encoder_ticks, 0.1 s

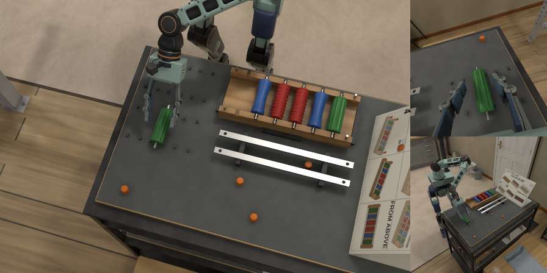R joints -51 73 -66 117 136 54 83, 650 18 90, 69 8 -71, 12 -99 1, 63. Torso joints 437. Camera 1131 452 1485, -32 -19 -93, -39 92 -6
1472,2877,1297,3374,3601,2667,2992,63,437

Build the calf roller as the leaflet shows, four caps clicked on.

1485,2909,1326,3362,3646,2668,2969,63,437
